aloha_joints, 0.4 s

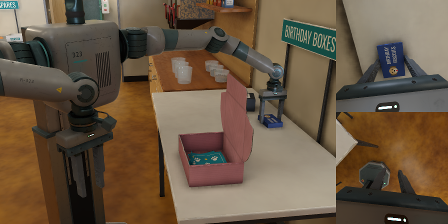R joints 115 52 -122 132 93 -71 75, 453 -257 998, 0 0 -100, 0 -100 0, 44. L joints 85 79 -124 50 117 -60 -74, 401 858 817, 0 0 -100, -60 -80 0, 85. Torso joints 745. Base. Camera 1088 -643 1474, -64 68 -36, 73 68 -1
[1.480, 1.384, -2.167, 0.871, 2.045, -1.049, -1.285, 0.67, 2.000, 0.904, -2.124, 2.304, 1.630, -1.245, 1.316, 0.34, 0.745, 0.000, 0.000, 0.000]

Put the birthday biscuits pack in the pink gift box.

[1.474, 1.380, -2.165, 0.862, 2.053, -1.053, -1.292, 0.63, 2.000, 0.904, -2.124, 2.304, 1.630, -1.245, 1.316, 0.34, 0.745, 0.000, 0.000, 0.000]
